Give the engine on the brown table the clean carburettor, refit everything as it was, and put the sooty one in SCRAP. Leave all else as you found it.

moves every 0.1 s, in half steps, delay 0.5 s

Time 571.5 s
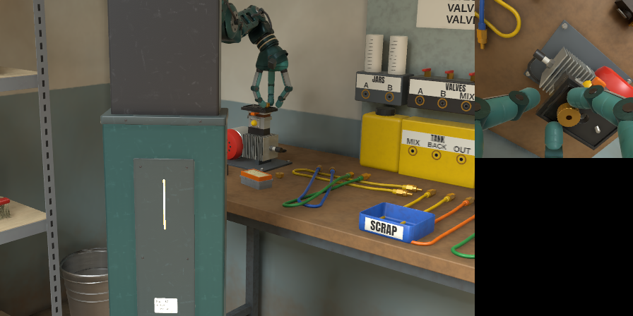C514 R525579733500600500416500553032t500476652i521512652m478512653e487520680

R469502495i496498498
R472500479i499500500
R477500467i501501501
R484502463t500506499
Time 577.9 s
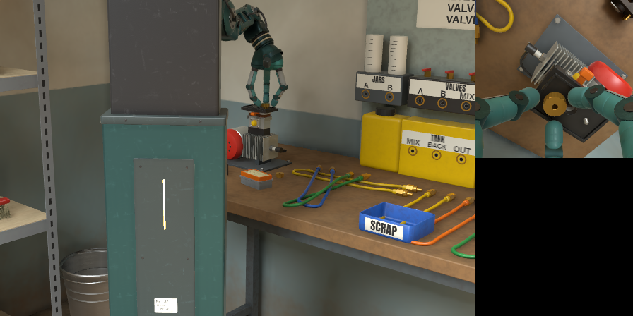C514 R520579735500600500416500553032t500475652i521512652m479512652e486518682

R484502477
R510500478
R530500488
R540502498
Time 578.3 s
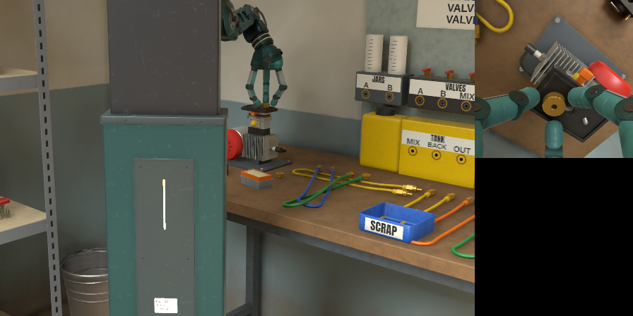C514 R520579735500600500416500554032t500475652i521512652m479512652e486519682

R539502508m506497499
R529502518m507496498
R513500527
R498498533m501500500
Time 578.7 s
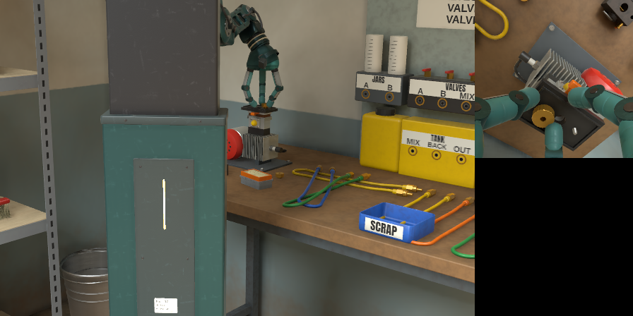C514 R517579732500600500415500553034t500475652i521512652m476514653e484523678

R484498537
R476498535i494496499
R473500520i491495498
R470502504
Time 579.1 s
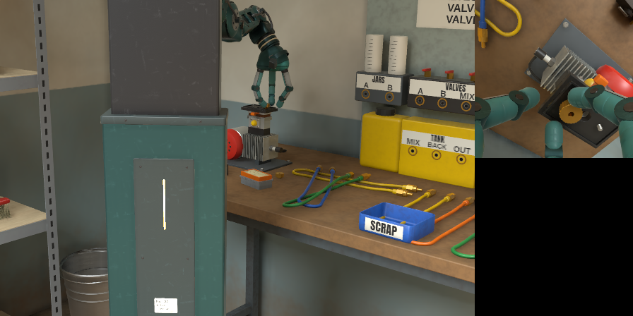C514 R525579734499600500415500553033t500475653i522513653m479512652e487519681

R470500485i499499499
R475498473
R481502463t500504499i502501500
R491502464t500507498
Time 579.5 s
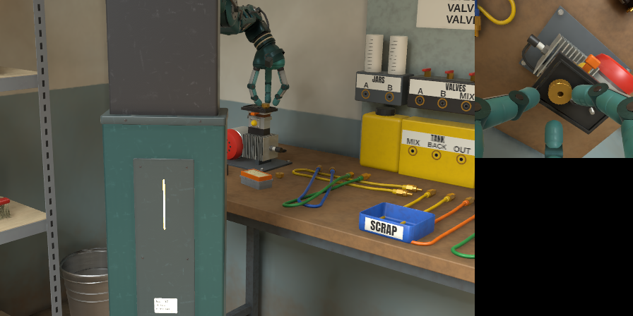C514 R521579740500600500415500553034t500475653i523513653m479512653e487513686

R506502471t500508498
R522502478t500503499
R533500490t500499500
R540502498
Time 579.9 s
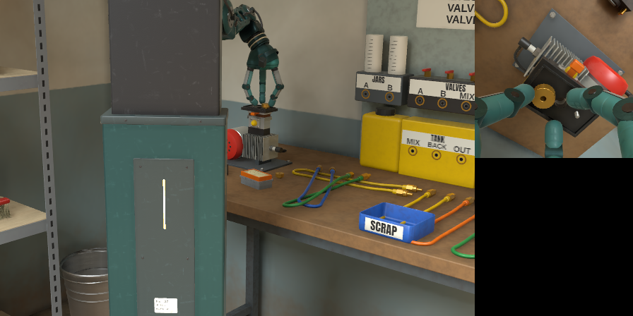C514 R517579737500600500416500554035t500470654i520512652m479512653e484517683

R536502507m505497498
R526500517m506496497
R510498529m503498498
R497500534m501500500
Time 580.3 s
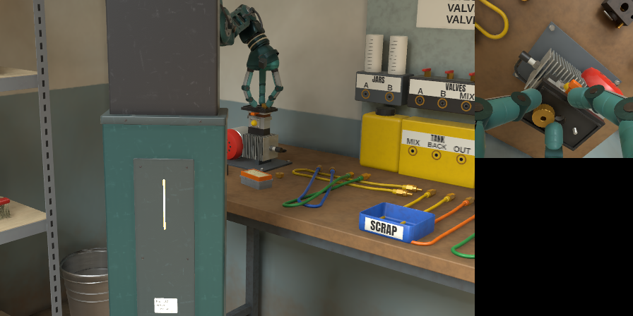C514 R518579732500600501415500553034t500478652i521512652m475514654e484523678

R481500536
R475500533i494497499m499501501
R472502519i492495498
R470502501
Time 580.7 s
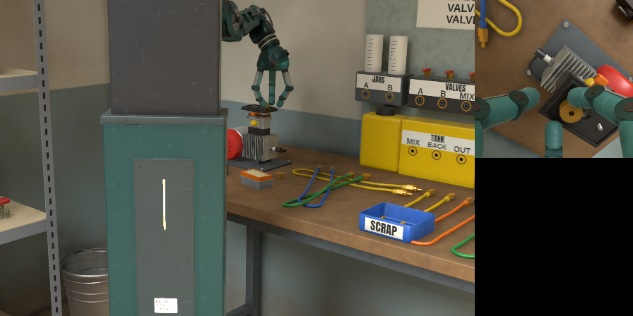C514 R524579733500600500416500553032t500475652i521512652m479512652e487519681

R472500484i499499500
R476498470
R480502461t500504499
R491502464t500507498i501501500
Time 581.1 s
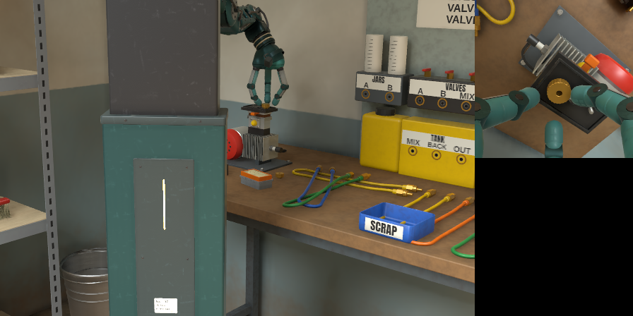C514 R521579740500600500415500553033t500475652i523513653m479512652e487513686

R509502472t500507498
R526502481t500502500
R534502492t500499500
R539502500
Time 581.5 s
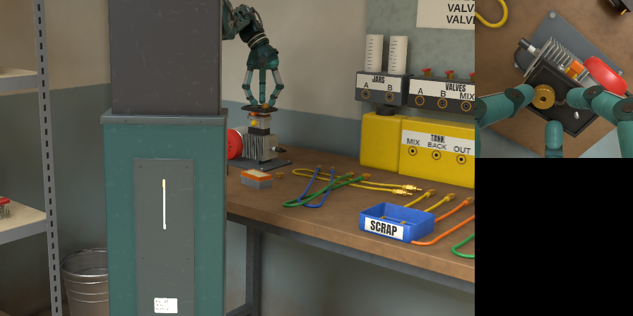C514 R517579736500600500416500554035t500470654i520512652m479512652e484518683

R535502510t500499500m505497499
R525500520m506496498
R508498530m503498499
R494500534m501500500
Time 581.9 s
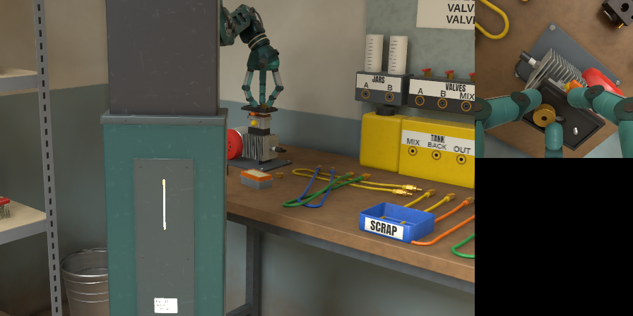C514 R518579732500600501415500553034t500477652i521512652m475514653e484523678

R481500536
R474500531i493496498
R472502516i492495498
R469502499
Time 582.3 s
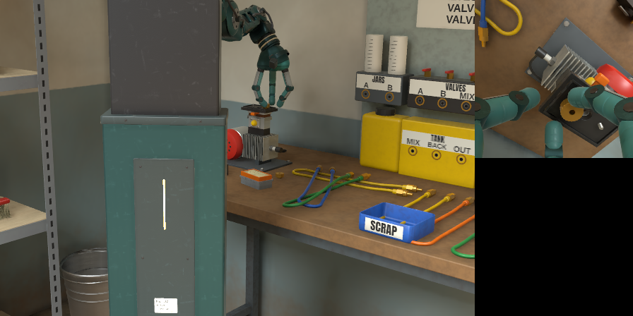C514 R525579734499600499416500553033t500476652i522513653m479512652e488519681

R473500481i499500500
R475498468t500501500
R482502460t500504499i502501501
R493504465t500506499
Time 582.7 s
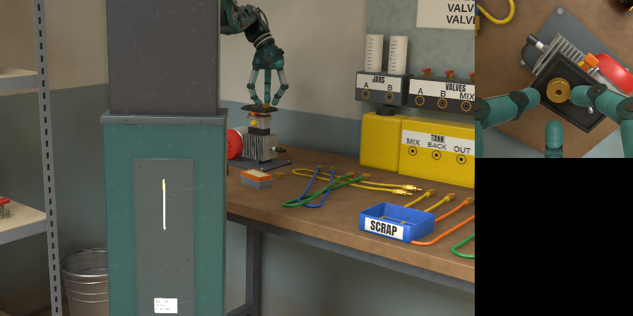C514 R521579739500600500415500553034t500476652i524514653m479512652e487513687

R513504474t500505499
R527502482t500501500
R535500493
R539502500t500499500
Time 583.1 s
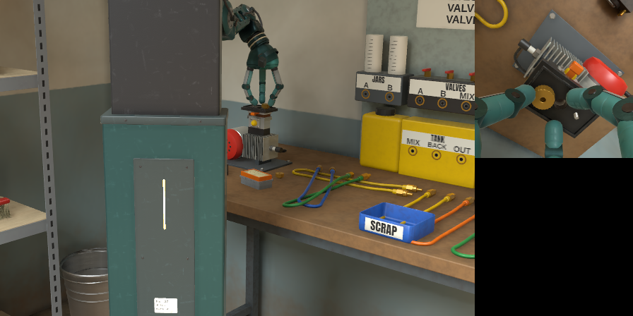C514 R517579736500600500416500554034t500471653i520511652m479512652e484518683

R534502511
R524500521m505497498
R506498531m502499499
R492500535
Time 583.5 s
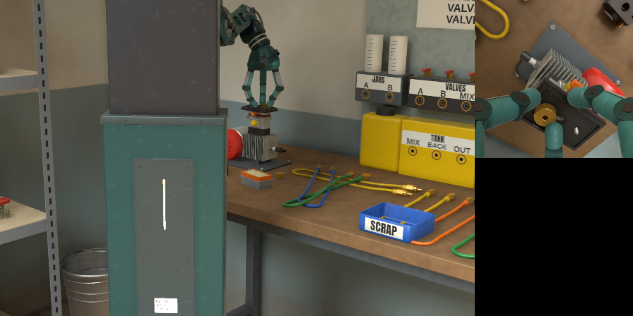C514 R518579732500600500415500553033t500477652i521512653m477513653e484523678

R479500535m499500500
R472500532i493496497
R471500514i491495497
R468500497i496498498
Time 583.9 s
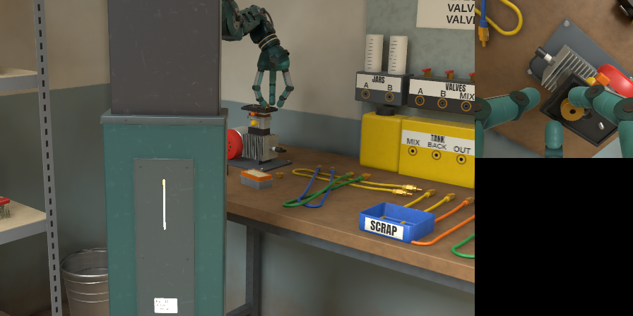C514 R525579734499600499416500554033t500476652i523513653m479512652e488518681

R474500478i499500500
R477500467i501501501
R483506459
R497508463t500501500
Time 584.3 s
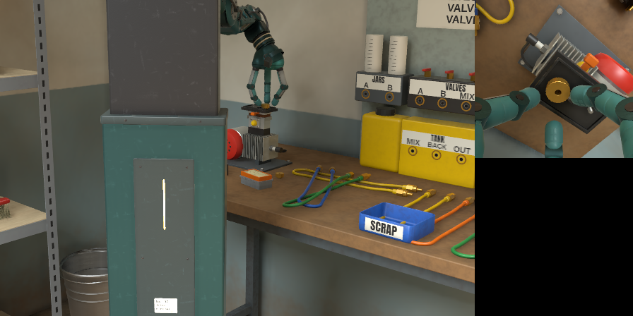C514 R521579740500600500415500553033t500476652i522513653m479512652e487513687

R515508470
R529502483
R536502495
R539504500t500499500m502499500
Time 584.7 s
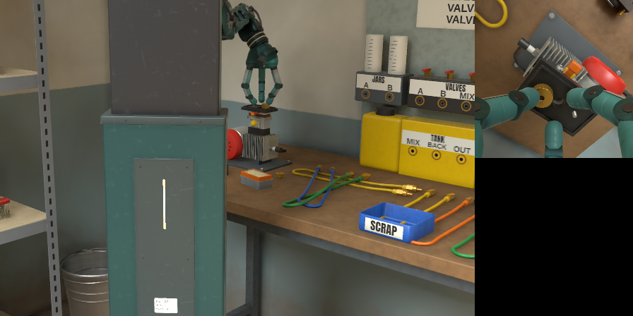C514 R517578736501600501415500553032t500476652i520512652m479512652e484518683

R530506513m503498500
R519502526
R506498534
R492498535
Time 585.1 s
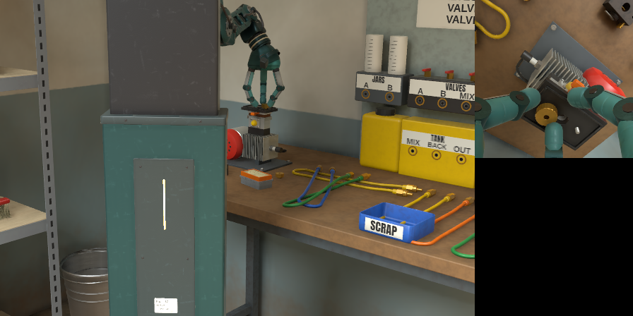C514 R519579732500600501415500553034t500476652i521512653m476514652e484523678

R479498535i495497498
R475498528i491495497
R484502505i491495497
R493500483i497498499
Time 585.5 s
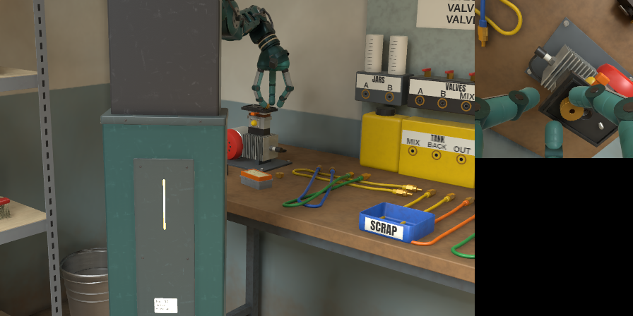C514 R525579734499600499416500554035t500475652i524514654m479512652e488518682

R498498473i501500500
R499494478
R499498487
hold
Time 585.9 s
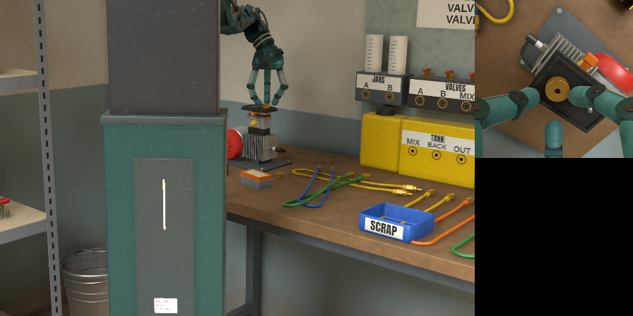C514 R521579740500600500415500553032t500475652i521512652m479512652e487513687

hold
R499500503
hold
hold
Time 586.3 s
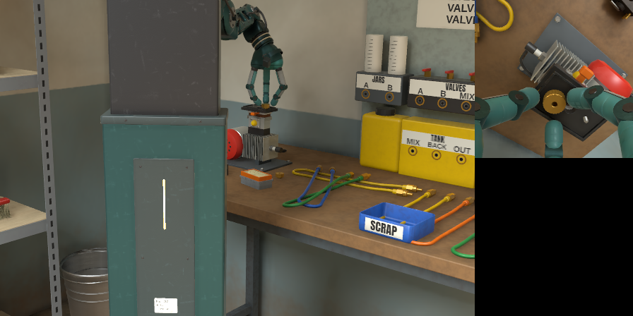C514 R520579735500600500416500553032t500475652i521512652m479512652e486518683

R499498498
R497498499
hold
hold
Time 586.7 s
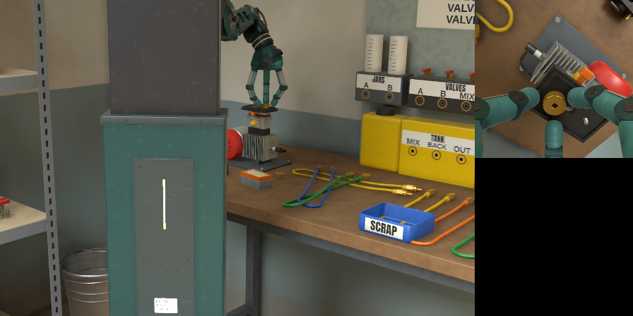C514 R520579736500600500416500554032t500475652i521512652m479512652e486518682

hold
R500500500500460500500i499500500m501499500
R500500500500420500500t500512495i485491493m515491492
R501502497500400500500t500502500i499499500m502499500
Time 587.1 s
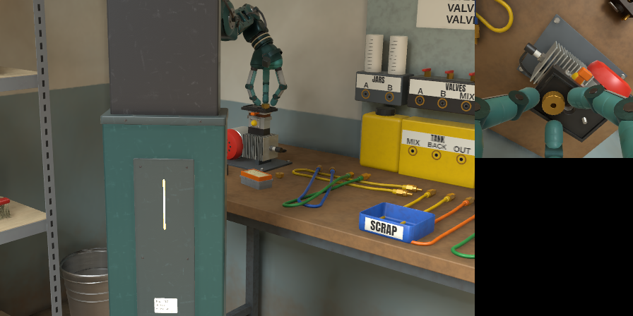C514 R520579735500600500416500554032t500475652i521512652m479512652e485519682

R501500497502400499500t500511496i486492493m514492493
R501500497502400499500t500522488i474485481m526485481
R500500500500400500500t500497502i505503503m494503503
R503500501500400500500i508505504m491505504
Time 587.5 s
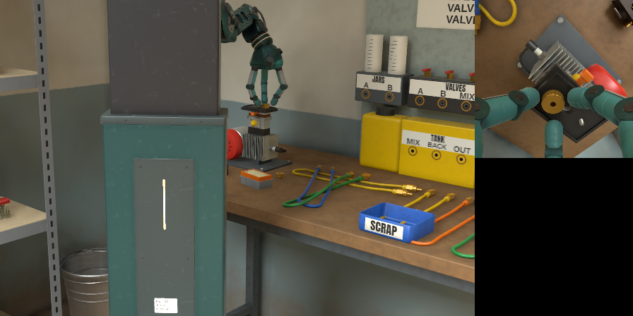C514 R520579736500600500407500537031t500475652i521512652m480512652e485520680

R503500501502406499500t500489505i510505505m489506505
R502504499502440499500t500494502i506503502m493504502
R500506500t500499501i501501501m498501501
R500504500501496502500t500501500
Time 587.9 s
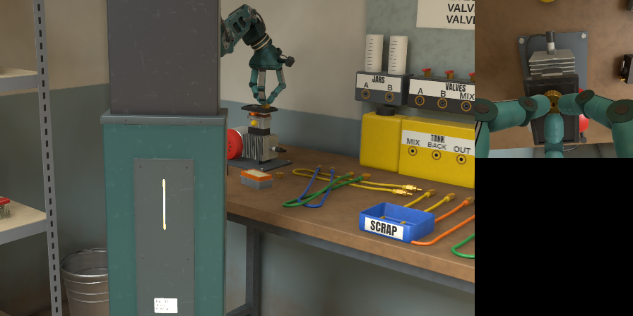C514 R520579735500600500406500466009t500487648i512507649m489506648e482530669

Ri499499500
R499502498500500500500
hold
Rt500504500i496498500m503498500
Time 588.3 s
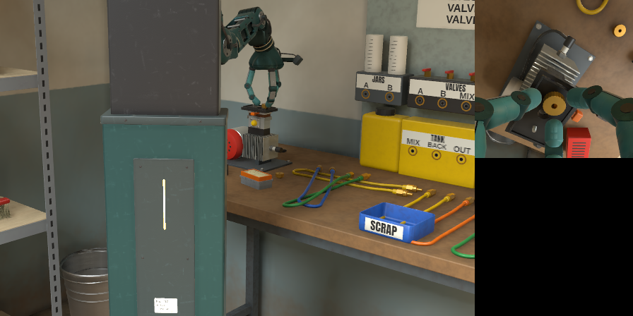C514 R520579735500600500437500422030t500477653i520512653m480512653e483534662

Rt500506500i494497500m505497500
Rt500506500
Rt500501499i494497499m505497499
Ri499499499m505497500
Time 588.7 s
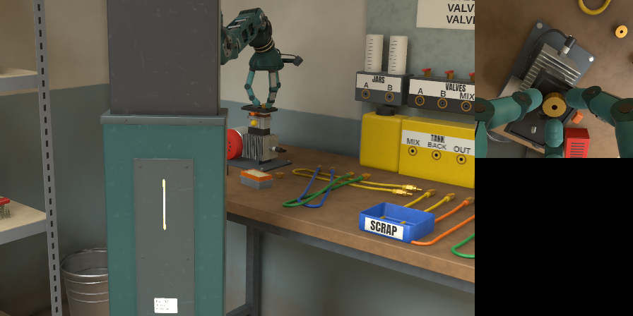C514 R520580735500600500437500422028t500478653i519511653m480511653e484534662

Rt500507497i492495496m507496497
Rt500513495i486492492m512493493
Rt500515494i483490491m514492491
R500500500500508500500t500512495i486492492m511493493
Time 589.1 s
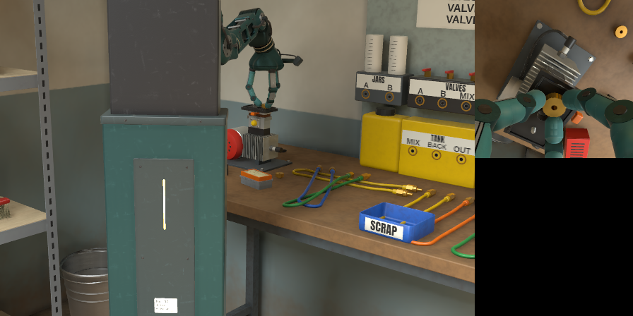C514 R520580735500600500437500422020t500481653i516509654m485509653e483534662

R500500500500546500500
R500500500498588501500i487492493
R498500501500610500500i487492493m512493493
R498498501499616498500t500513494i486491492m515491492
R498498501499618498500t500514494i484490491m516490491
R498498501500616500500t500515493i483490490m517490490
